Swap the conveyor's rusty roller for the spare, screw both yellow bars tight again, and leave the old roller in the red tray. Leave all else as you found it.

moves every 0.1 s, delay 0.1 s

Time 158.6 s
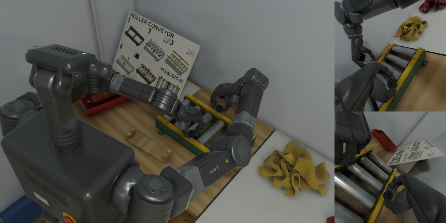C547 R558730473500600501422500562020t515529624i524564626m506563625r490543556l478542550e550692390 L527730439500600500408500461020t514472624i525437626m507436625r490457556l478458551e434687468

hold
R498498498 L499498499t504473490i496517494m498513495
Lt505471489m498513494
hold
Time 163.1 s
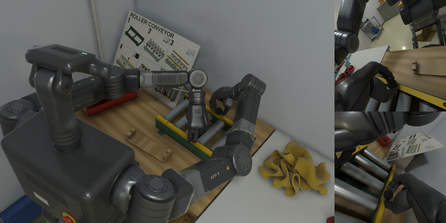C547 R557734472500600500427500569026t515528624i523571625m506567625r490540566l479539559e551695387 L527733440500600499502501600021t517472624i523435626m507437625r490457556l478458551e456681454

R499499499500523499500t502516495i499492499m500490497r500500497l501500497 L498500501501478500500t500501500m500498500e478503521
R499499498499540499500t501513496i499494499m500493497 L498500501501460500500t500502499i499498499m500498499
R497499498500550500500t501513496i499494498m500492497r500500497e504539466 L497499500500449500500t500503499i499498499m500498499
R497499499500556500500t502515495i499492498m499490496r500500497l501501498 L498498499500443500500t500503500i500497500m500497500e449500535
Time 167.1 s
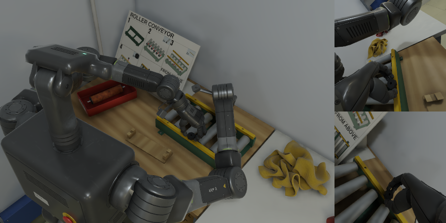C547 R557734472500600500543500590020t515530624i523567625m506564625r490540559l479540552e548712376 L527734440499600500406499533029t516475624i524431625m506431625r490459560l478460554e431675472

R499498501500551500500t503518494i499491498m500491497r500501498l500501499 L499500499500449500500e506542489
R499498501500548500500t502511497i499495499m500495498r500501499 L501498500500450499500i500505500m500501500
R499498501500532500500t500502500i499499500m500499500r500500501l500500501 L500498501500467499500t499497500i500500499m500500499
R499498500t501500500i500501500m500501500l500499501 L499498501501485500500t500497500
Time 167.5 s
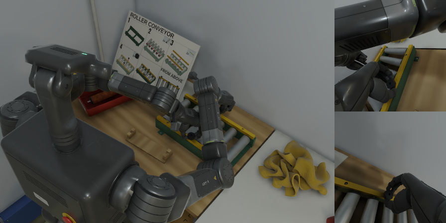C547 R557734472500600500587500549021t514530624i524567625m506564625r490542556l478541551e540713385 L527734439500600499404500474024t515472624i524435626m506432626r490460566l479461559e432687469

Rt501500500i500502500m500501500 Lt501494499i499506499m500506499
Rt501499500i500503500m500502500 L499499500t502483494i498513497m499512496r500500497l500500497
Ri500503500m500502500 Lt503476491i498516496m499515495
Ri500501500 Lt503473490i498516495m499515494r500500497l501500497
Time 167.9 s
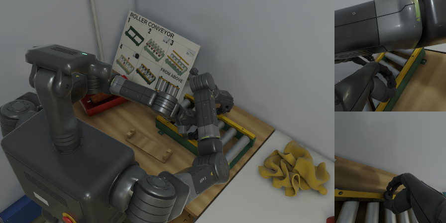C547 R557734472500600500592500539025t514527624i524569625m506566625r490541558l478540552e538712388 L527733439500600500408500461022t515471624i524435625m506433626r490460565l479461559e434688468

R499499500500499500500t501499499i500498500 L498499500500502500500t503472489r500500497l501499498
R499499500500485500500 L498499500500516500500r500500497l501499498
R499499499500466500500 L498499500500534500500r500500497l500500498e484490510
R500499498500454499500 L498500501500546500500t502474490r500500497l500500498
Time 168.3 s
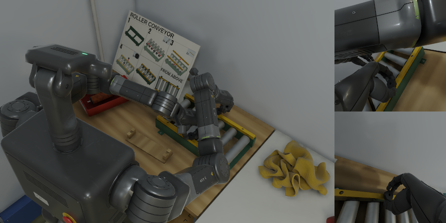C547 R557734472500600500587500549027t515526624i524568625m506568625r490541558l478540552e541713384 L527734439500600500404500472020t517470624i525436625m505434625r490460561l479460555e432686469

R500498498501452500500 L499499501500548500500t501475491m500513495l500500498
R500499499500454500500 L499499501499547500500t500477491i497514495m500512495r500499498l500499498
R500499500500454500500 L499499501499547500500l500499498
R499498500500453500500t500501500 L500499501499547499500t500478492m500511496r499499498
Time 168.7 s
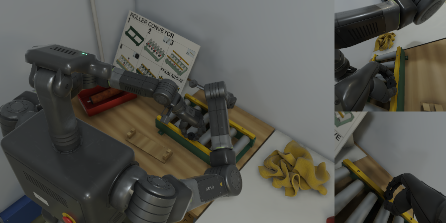C547 R557734472500600499550500587027t515526623i524568625m506568625r490541558l478540552e547713377 L527734439499600501403499525020t517470624i525436625m505434625r491460558l479460553e430683471

R499498499501452501500 L500499501500548499500i497513496r499499499l500499499
R500498499501449501500 L500499501500552499500
R500499500500444501500t500499501i499500500r500499507l501499506 L500499501500557500500
R501499500500445500500t500502501i500501500r500499508l501499508 L500499500499556500500t499478492i498514495r500498499e551488469
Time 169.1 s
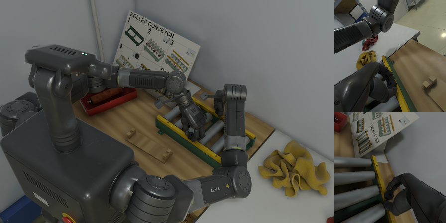C547 R557734472500600500489500599027t515527623i524568625m506568625r490541558l478540552e552708375 L527734440500600501436499577020t517470624i523436626m505434625r490459557l478458551e437686467

R499499501501447500500 L501499500499553500500e553479465
R498498500501455500500t500504500 L501499500500546499500t499485495i499509497m500507497r500499500
R498498499501471500500t500503499i500497499m500498499 L500499499500529499500t500497499i500502499m500502499r500501500
R499498499500492500500t501513496i499493499m500493498r500501498l500500498 L500499499500508499500t500501500i500499500m500499500
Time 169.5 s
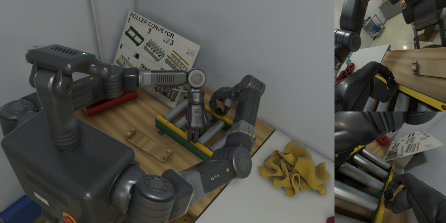C547 R557734472500600500429500571026t515528624i524570625m506568625r490540566l479539560e551697386 L527734440499600500499500600020t518470624i524435625m505434625r490457556l478458551e455681455

R499499500500518500500t502524491i498488497m500488495r500500497 L499499500500482500500t499501500i499499500m500498500r500501500
R498498500500537500500t503528489i498486496m500485494l501500497 L499499500501464500500t499502500i499498500m500498500e465506530
R498499499500550499500t502523492i499489497m499488496r500500497l501501497 L498499500500451500500t499502500i499498500m500498500
R498498499500555499500t502525490i498488496m499487495r500500497e498534472 L499499499500445499500t500503500i499497500m500497500
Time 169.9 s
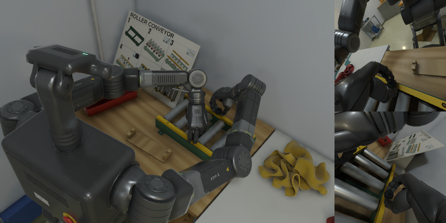C547 R557734472500600500438500578021t516531623i524567625m507567625r490540563l479539558e552700383 L527734440499600500487500599025t518472624i524433626m505432625r490458556l478458551e452682458

R498498500500556500500t501519494i499492498m499490497l500500498 L498499499499444499500t500502500m500498500e454492530
R499498500501551500500t502522492i498490498m500488496r500500497l500500498 L498498499500449499500i500498500m500499500r500500501l500500501
R499498500501547500500t502525490i498489497m500487495l500500498 L498498499500454499500t499501500m500501500r500501504l501502502
R499498500500544500500t502527489i498488496r500501497l500501498 L499499498500457500500t498501500i501500500m501501500l501502503
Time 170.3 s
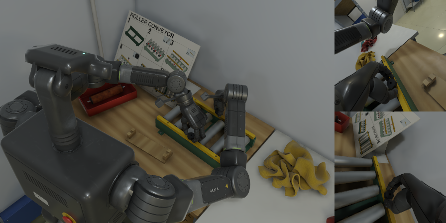C547 R557734472500600500503500600021t516530624i524566625m506566625r490540560l479540555e551711375 L527734440499600501427499568030t517475624i523430626m505430625r490458557l478458551e435679469

R499498500500542500500t502529489i498486496m499484494l500501498 L499499498499458500500r500501507l501503504e489492506
R500498500500541500500t502525491i499488497m499486495r500501498l500501498 L499499498499459500500l500501505e494511501
R500499500500545500500t502524492i499489497m499487495 L499500498500455499500t499497501i500506500m500505500r500500505l500500505e498534495
R500499500499552500500t502527490i498488497m500486495r499501499l500501499 L499499499500448499500e507542488
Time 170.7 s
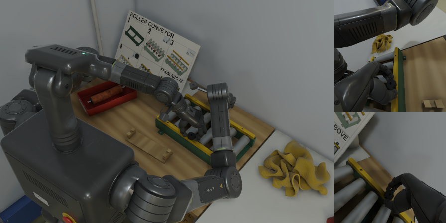C547 R557734472500600501555500584021t515530624i524566625m506566625r490541557l478541552e545714378 L526734439499600500402499520031t516476624i524430626m506430625r490460563l479461556e430676472

R500499500499548499500t501516495i499494498m500492497r500501500 L500498500500451499500t499496500i500506500m500502500
R500498500499531499500t500502500i499500500m500499500r500500501l500500501 L500498501500468500500t500498500i500502500
R500499499500504499500t500499500i500501500m499501500l500499501 L500499501501496500500t500493498i499505498m500505498r500500499
R500499499500476500500i500502500m500502500 L499499500501524500500t502483495i498510497m499510496r500500497l500500498
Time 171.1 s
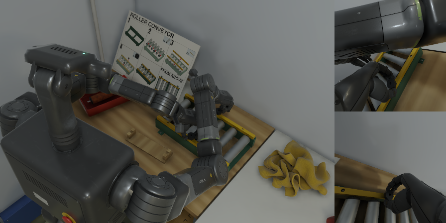C547 R557734472500600500591500540022t515529624i524566625m506566625r490542557l478542551e537713388 L527734439500600499407500464024t515472624i524434626m506432626r490460566l479461559e433687468

R500499498500457500500t501499499i500503500m500502500 L498499501500542501500t503472489i498514495m499515494e486485511
R500499499500450500500t500499499i500503500m500503500 L499499501500549500500t502471489i498515495r500500497l501500497
R500499499500452500500 L500498501500547500500i498517494m500515494r500500497
R499498499500453500500t500497500r500499501l501500501 L500498501500546499500l501499498
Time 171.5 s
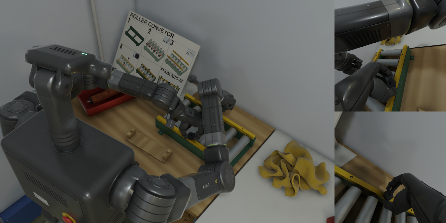C547 R557734472500600499567500574027t516527624i524569625m506568625r490541558l478541552e543715380 L526734439499600500400499505020t517470624i524436625m506434625r490460563l479461557e430684471

R499498499501453500500r500500502l501499504 L500498501500546499500i497516495r500500497l500500498
R499498500501453501500r500499506l500499503 L500498501499547499500t500472489i497515495l500500498
R500499500501450501500l500499503 L500498501499551500500t500473489m499513495r500500497l500500498
R500498500500445501500r500500504l500500503 L500499501499556500500
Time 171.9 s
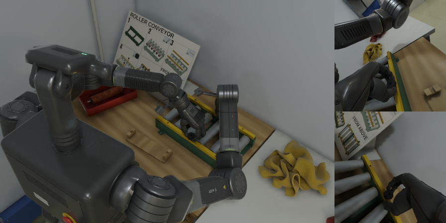C547 R557734472501600499513501599031t516524624i524570625m506570625r490541560l478540555e550712375 L527734440499600501420499560020t517470624i524436625m506434625r490460560l479460555e433685469

R500498500501443500500t499504500i500495500m500495500r500500504l501499504 L501499500499558499500t499475490i498514495r500499498l500499498e549493470
R499498501501445501500i499500500 L501499500499555499500l500499498e551482466
R499499501501450500500m500495500 L501498500500551499500t499479492i498512496m500511496
R499498500501464500500t500503501i500502500m501500500 L500498499500536499500t499491498i499505499m500505499l500501500
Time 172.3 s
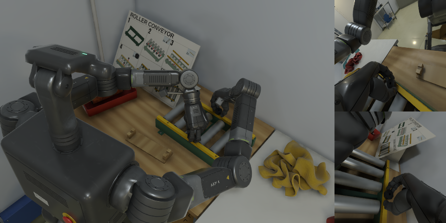C547 R558734472500600500446500584026t515526624i524568625m506567626r490540566l479539559e552702382 L527734440499600500478500598020t517470624i524436625m506434625r490459557l479459552e449683460

Rt500503501 L500498499t500501500i499500500m500500499r500501501l500501501
R499499498500509500500t500501500m500499499 L500498499500492500500t500501500i500499500m500499500
R498499498499530500500t501506498i499496499m500494498r500500499l500500499 L499498500500470500500t499501500i500499500m500498500e472504526
R498499498500546500500t501512496i499493499m500491497r500500497l500500497 L499499500500455499500t499501500i500498500m500498500
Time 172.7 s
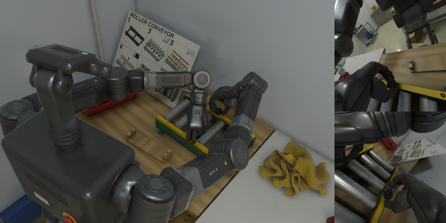C547 R558734472500600500425500566025t515529625i524570625m506567626r490540566l479539560e550695389 L527734440500600500506500600023t517472624i524434626m506433625r491460558l478460553e457681453

R498499499500554499500t502515495i499491498m500489496l501500497 L498499500500446499500t500503500i500498500m500497500
R498498499500557500500t503518494i499491498m499487496r500500497 L499498499500443499500i499498500m500497500e452497532
R498498499501553500500t503521492i499490497m499486495r500500497l501501497 L498498499499446499500t500502500i499499499m500499500e461485526
R498498500501548500500t503524491i498489497m499485494 L498498498499452499500t499501500m500501500r500500502l501500502
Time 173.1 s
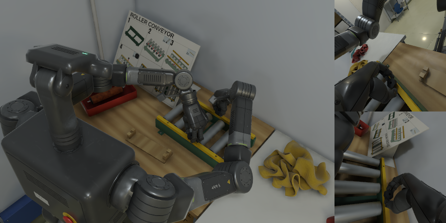C547 R557734472500600499480501598021t514531624i524567625m507565625r491540563l479539557e552707376 L527734440499600501444499583029t517474624i524431626m506430625r491460558l478460553e440682467

R498498500500545499500t504527489i498487496m499485493r500500497 L498499499499455499500t499501500l501502503
R498498500500543499500r500500497l500500498 L498498498499458499500t499501500r499499504l500501505e488486507
R498498500500542499500l500500498 L498499498499459500500t499501500r500500504e493503503
R499498501500543500500r499501497l500500498 L499499498500458500500t499498500i500502500m501503500r500500505l500499504e497525498
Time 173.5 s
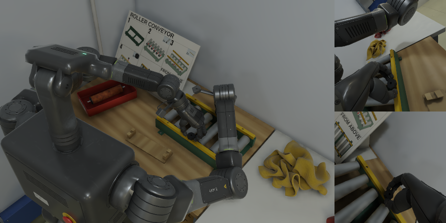C547 R557734472500600500539500592020t515531624i523567625m505564625r491540560l479540554e549712375 L527734440500600500407500537030t516475624i523430625m506431625r490460561l479462556e431674472

R499498501500549500500t503522492i499489497m500488495l500501498 L500500499500450500500t499496500i500503500m501505500r500500504e504542491
R499498501500552500500t502518494i499492498m500490496l500501499 L500498500500447499500
R499498501500538499500t501507498i500497499m500497499r500500501l500500501 L500498501500461499500t500496500i500503500m500499499
R499498500500516499500t500501500i500501500m500501500r501499501 L499498501501484500500t500497500i500503500m499499499
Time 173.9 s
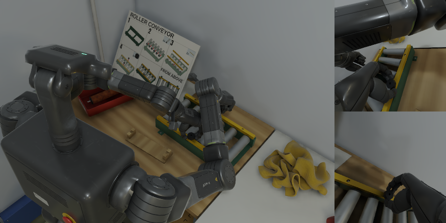C547 R557734472500600500585500553020t515530624i523567625m505564625r490541557l479541551e541713384 L527734439500600499403500478025t515473624i523433625m507432626r490460566l479461560e432685470

R500498500500486500500t501500500i500502500m500502500 L499499501501514501500t500495499i500501500m499505498
R500498500499463500500t501499500i500503500m500502500 L499499500501536501500t501485495i499506498m499511497r500500497l500500498
R500499499499452500500i500503500m500502500 L499499501500547500500t502475491i498512496m500515495l501500497e486486509
R500499499500451500500t500499499m500502500 L499499501499549499500t502472489i498514496m500515495r500500497
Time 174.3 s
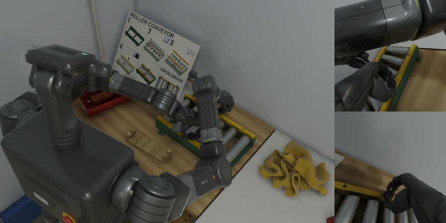C547 R557734472500600500582500557025t515528624i523569625m505566625r491540558l479540553e541713384 L526734439499600500402499482022t516470624i523434625m506433625r490460566l479461559e432685470

R500499499501453500500t499499499i499500500m500502500 L500498501499547499500t501473489m500515494r500500497l501499497
R500499499501453500500i500498500 L500498501500547499500i499514496r500500497
R500499499500453500500i500497500 L500498500500547499500t500473489m499515494r500500497l500500498
R500499499500452501500t500498500i500499500r500500502l500500502 L500498500499549500500t499473489r500500497l500500498
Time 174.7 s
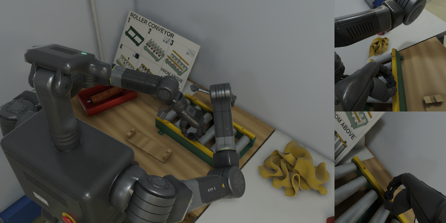C547 R557734472501600500526500597028t515526623i523570625m505569625r491540558l479540553e550711375 L526734440499600501413499549020t517469624i524435625m506434625r490460561l479460555e432684470

R500499499500448501500t500498501m501501500l500499504 L501499500499553500500
R500498500500444501500t500500501i500501500m501497500r499500507l500499506 L501499500499557500500r500499497l500499498
R500498500501444501500t500503501m501495500l500499505 L501499499499556499500e551488468
R500498501501447501500t500504500 L501498499499553499500
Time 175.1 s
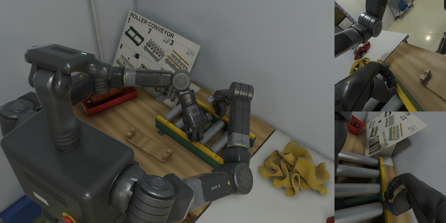C547 R557734472500600499468501595030t515525624i523570625m506569625r491540561l479539557e553705377 L527734440499600500455499589019t517469624i524435625m505434625r490460558l479460553e442685464

R499499500501458500500t500505500i501501500m501500500 L500498499500543499500t499484495i499507498m500508497
R498498499501475500500t501503499i500499500m500498499 L500498499500526500500t500499500i500501500m500501500r500501501l500500501
R498498498500490499500t501511497i500494499m500494497r500501498l501501498 L500498499500511500500t500501500i500499500m500499500
Rt503522492i499489497m499488495r500500497 Lt499501500i500499500m500498500
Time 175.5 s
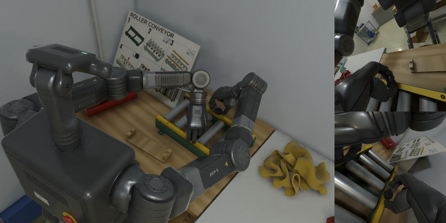C547 R558734473500600500423499564025t515529624i524570625m506566625r490540566l478539560e550694389 L527734440500600500509500600021t518470624i524434625m505434625r490459557l478459552e458681453

Rt503528489i498486496m500484493r500500497l501500497 Lt499501500i500498500m500498500
R498498499500500500500r500500497l501500497 Lt499502500i500498500m500498500
Ri498487497r500500497 Lt499502500m500498500
Rr500500497l500500498 Lm500500499
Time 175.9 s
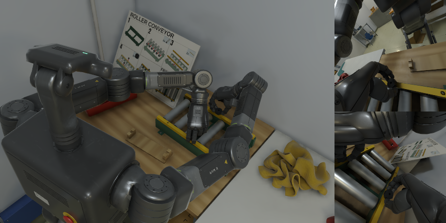C547 R558734473500600500421500562021t515531623i523568625m506565625r490540562l479539556e549693390 L527734440500600500511500599026t518472624i525431625m505431625r491460558l478459553e459680451

R498498498m499485494r500500497l500500498 Lm500501500
Rl500500498 Lt499502500m500501500r500500503l500500502
L497499499t498502500i499500500m501500501r500500504
Rr500501498l500501498 Lt498502500m501499500r500501503
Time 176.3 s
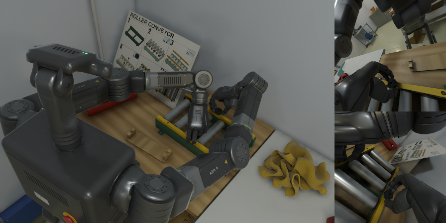C547 R558734472500600500421499562020t514531623i523568625m506565625r490540559l479540554e549693390 L527734440500600500511500599028t517474624i525431625m505431625r491460559l478459554e459680451

L497499499r500500502l500500502
Lt499501500r500500502
Rt504527489r500501499l500501499 Lr499499504l501501503
Ll501502503
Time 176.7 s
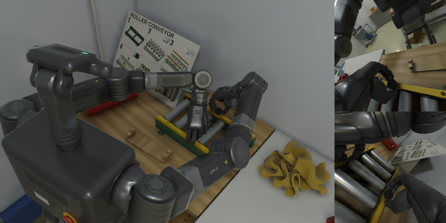C547 R558734472500600500421499562020t514531623i523568625m506564625r490541557l478541552e549693390 L527734440500600500511500599030t516476624i524431625m506430625r491460563l478459557e459680452

R498498499500503499500 L498499499500498500500r500500502
R498498499500517499500i498487496r499502499 L498499499500484500500r500500501e484502515
R498498498500533500500 L498499500500467500500
R498499498500547500500 L497498501501453500500e453506538
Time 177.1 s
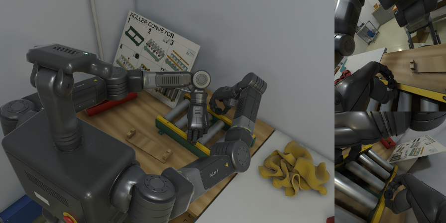C547 R558734472500600500429500570020t514531623i523568625m506564625r490542556l478541551e550695388 L527734440499600500500500600030t515476624i524431625m506430625r490460566l479461559e457681453

R498499498500555500500e499537470 L497498500500446499500
R498498499500557499500 L497498499500443499500e452493533
R498498499501554500500 L497499499499446499500
R498498500501549500500 L498498499500452499500e473478518
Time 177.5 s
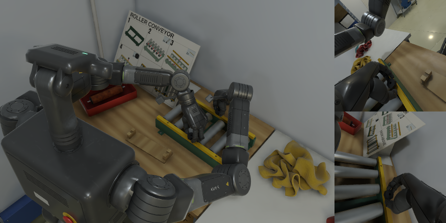C547 R557734472500600499489501599020t513531623i523567625m506564625r490543556l478541551e551708376 L527734440499600501436499577030t515476624i524431625m506430625r490460566l479461559e439681467

R498498500501546500500 L499499499500456499500
R498498500500544499500 L499498498500458499500e489484507
R498498500500542499500 L498499498499459499500e493507502
R498498500500544499500t506527489i499487496 L498499498499457500500t500497500i500504500m500503500e496528497
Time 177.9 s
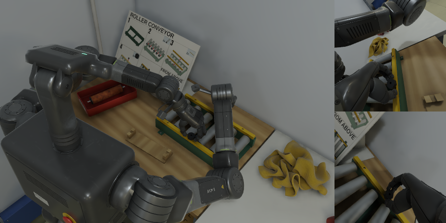C547 R557734472500600500546500589020t513531623i523567625m506564625r490543556l478541551e547714376 L526734439500600501405499530030t515476624i524431625m506430625r490460566l479461559e431674472

R499498501500550499500 L499499499500450500500t500496500i500505500m500505500e504542490
R499498501500551499500t504519494i499491498m500489496 L500498499500448499500t500496500i500505500m500500501
R499498501500537499500t501506498i499498499m500497499 L500498501500462499500t500496500i500499500m500499500
R499498500500514499500t499500500i499501500m500501500 L499499502500486500500t500498500i500502500m500503499
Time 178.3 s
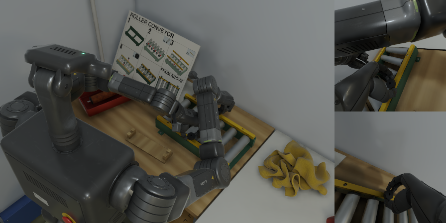C547 R557734472500600500589501546021t514530624i524567625m506564625r490543556l478541551e539714385 L526734439500600500405500469025t515472624i524434626m507430626r490460566l479461559e432686469

R500498500500484499500t500499500i499502500m500502500 L499499502501517500500t501489497i499507498m499509497r500499498l500500499
R500498500501462500500t500499500i500502500m500502500 L499500500501539500500t501481493i498513496m499513495r500500497l500500497e486487510
R500498499501452500500t500499500i500503500m500503500 L498500501500549500500t501477491i498514495m499513495l501500497
R500499499501452500500t499499499i500502500 L499499501500548500500t501475490i498515495m500513495r500500497
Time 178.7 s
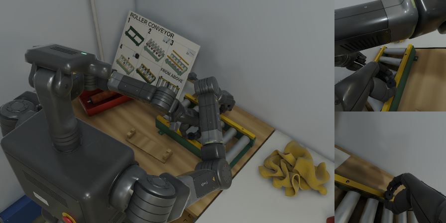C547 R557734472500600500576500565026t514527624i523570625m506567625r490543556l478541551e540714384 L526734439500600500400500492021t517469624i524435625m506433625r490460564l479461557e431685470

R500498499501454500500i500499500 L499498501500546500500t501474490i498515495m500514495r500500497l501499498
R500498499501454500500i500497500 L500498501500546499500i497515495l501500498
R500498499500454500500t501498500m500501500r500499502l500499502 L500499501499547499500r500500497l500500498
R500499499500452500500t501498501i500500501r500498506l500499503 L500499501499549499500t500474489l500500498
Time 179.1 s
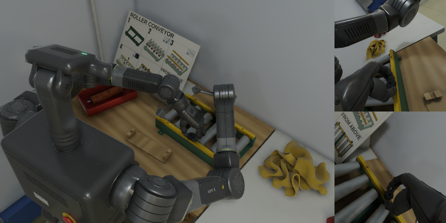C547 R557734472500600500525500597028t513526623i523569625m506569625r490543556l478541551e548713376 L526734440499600501413499550020t517469624i524435625m506433625r490460561l479461555e431683471

R500499500500447501500l500499503 L500499501499554500500
R501499500501443501500t501501501i501502500m501496500r500499508l501498507 L500499500500558500500r500499497l500499498
R500498501501445501500t501504501m501495500 L500499499499556500500e551486468
R499498501501449500500t501505500m500495500 L500498499499552499500
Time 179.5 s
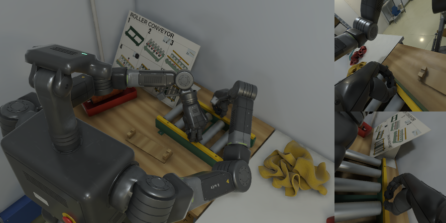C547 R558734472500600500457500590029t514525624i524570625m506568625r490540564l478539557e552706378 L526734440499600501465499594020t517469623i524435625m506433625r490460558l479460552e443685464

R498498500500460500500t501502500m500499500 L500498499499541499500t499485495i499508497m500507497r499500500
R497497499500476500500t501506498i499496499m500497498r500500499l500501499 L500498498500524499500t500498500i500501500m500501500r500500501l500500501
R498498498500498500500t502517494i499491498m500492496r500500497l501501498 L499498499500502499500t500501500i500499500m500499500e504495498
R498498498500522499500t503527490i498486497m500486494l501500497 L499498499500478500500t500501500i500498500m500498500
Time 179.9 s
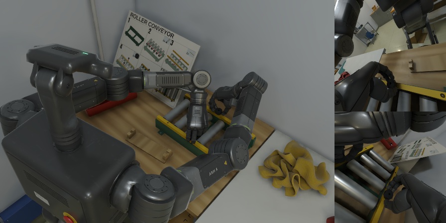C547 R558734473499600500423500564023t515530624i524569625m506565625r490541565l478539559e549695389 L527734440500600500508500600023t518471624i524434625m506433625r490459558l478460553e457680453

R498498498500540499500t503528489i498487497m500486494r500500497l501501497 L498499500500461500500t499501500i500498500m500497500
R497498498500552499500i498486497m499485494r500500497 L498499499500449500500t500502500i500498500m500498500
R498498498501558500500t506527489m499484493l501500498 L498498499500444499500i499498500e450501534
R498498499501557500500r500500497l500500498 L498498499500444499500t500501499m500501500e456488529
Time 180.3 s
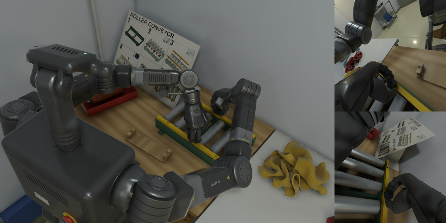C547 R557734472500600499462501593020t513531623i523567625m506565625r490541562l479540556e552704380 L527734440499600501460499591027t517473624i524432625m506430625r490459558l478460553e446682462

R498498499501551500500i498487496m499485494l500500498 L498498499500450499500t500501500i499500500m500501500r500501501l500501501
R498498500501547499500 L498499499500454499500t499502500r500501504l501501503e479475514
R498498500500544499500r500501497l500501498 L499499499499457499500t498502501i501500500l501501504
R498498500500542499500 L498499499499459500500i501500500r500500503e492486505
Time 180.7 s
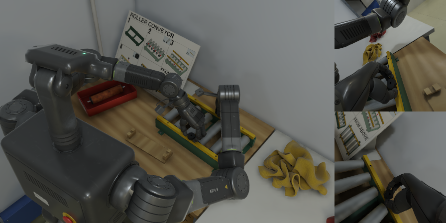C547 R557734472500600500526500596020t514531624i523567625m505563625r490541559l479540554e551711374 L526734440500600501413499548029t517475624i523431625m506431625r490460561l479461555e433676471

R498498500500541499500 L498499498499460500500r500500504l500500504e496508501
R498498501501545499500i499486496r500501499l500501499 L499500498500456500500t499495500i500505500m500505500r500499504e500533496
R498498501501553499500 L500499499500448499500m501500500e507546489
R498498501501547499500t503515496i499493499m501494498 L500498500500452499500t500495500i500505500
